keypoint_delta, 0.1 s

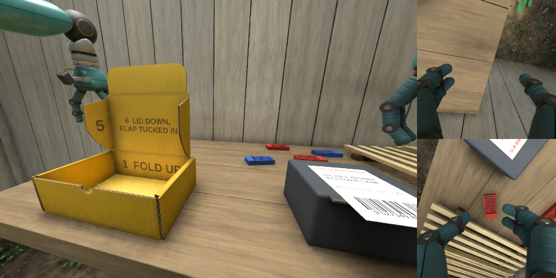R 326 44 185, 8 100 3, -42 1 91, 49, tips 0 -34 146, 12 32 146, -12 32 147. L -347 45 439, -8 99 13, -99 -9 5, 104, tips 0 61 146, 12 -61 147, -12 -60 147. Base. Head 3 14. Camera 173, 0 24 97, 100 0 0

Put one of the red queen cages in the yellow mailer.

R499500500503500495499500503t500500500i500500500m500500500 L499500500497500500505500499i500500500m500499500 B510484506
